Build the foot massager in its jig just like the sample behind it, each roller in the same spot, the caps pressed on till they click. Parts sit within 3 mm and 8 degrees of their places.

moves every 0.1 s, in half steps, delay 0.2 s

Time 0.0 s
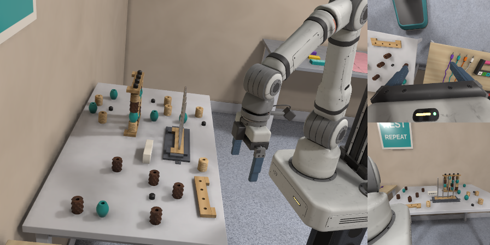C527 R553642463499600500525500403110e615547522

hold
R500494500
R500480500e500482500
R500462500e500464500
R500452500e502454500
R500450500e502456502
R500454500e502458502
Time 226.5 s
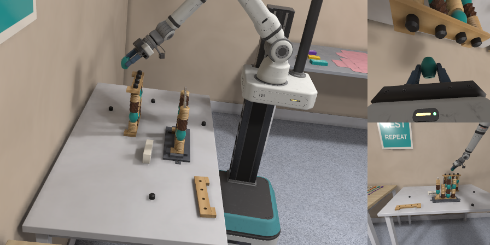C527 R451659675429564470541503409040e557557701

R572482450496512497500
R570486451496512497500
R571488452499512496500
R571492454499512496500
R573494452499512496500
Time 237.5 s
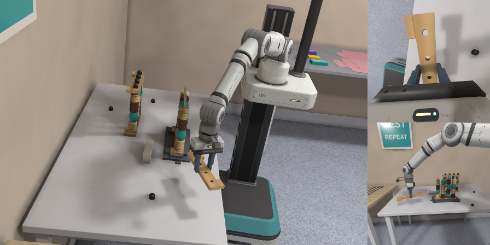C527 R539707553500600500407500463039e578603624

R486462536500462498500
R485464538502462498500
R485464538502462500500
R485464538500462500500
R485464538500462500500
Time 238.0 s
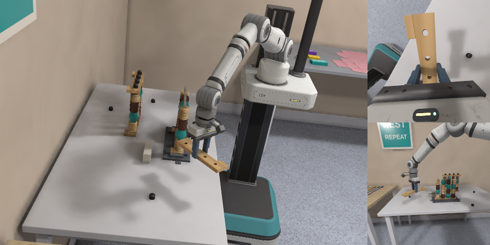C527 R535698562501600500426501433039e577591630

R485464538500462500500
R486466536500462500500
R485466538500462498500
R485466538500462498500
R487468538500462500500
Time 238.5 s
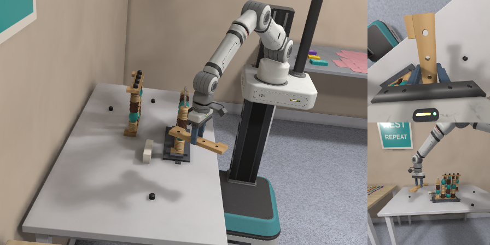C527 R532689571500600500450500413039e576580637

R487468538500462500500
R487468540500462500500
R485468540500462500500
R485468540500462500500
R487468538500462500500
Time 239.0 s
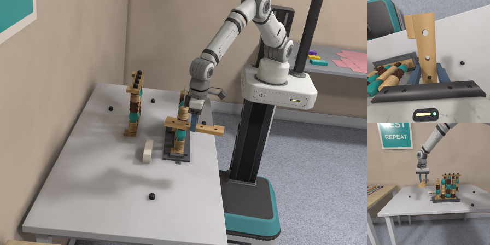C527 R528680582500600500487500401039e575572644

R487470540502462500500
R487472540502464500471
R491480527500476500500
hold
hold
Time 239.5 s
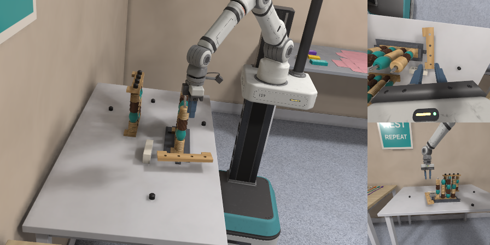C527 R524672593500600501522501402029e576564652

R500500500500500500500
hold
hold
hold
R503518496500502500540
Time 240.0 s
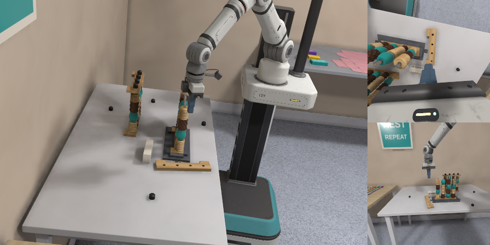C527 R524671594500600501526501403000e576563653

R505538495500502500540
R509564494500504500540
R512584490500506500540
R514600490500508500536
R516606489500506500500
